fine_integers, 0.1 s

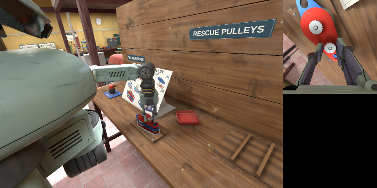R 558 -17 80, 0 0 -100, 65 -76 -1, 31. Base. Camera 123 -324 467, 71 57 -42, 59 -80 -8
55813,-1663,7966,-29416,-10874,23,3108,0,0,0

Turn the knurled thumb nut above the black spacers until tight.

55818,-1690,7961,-26102,-17379,-45,3111,0,1,0
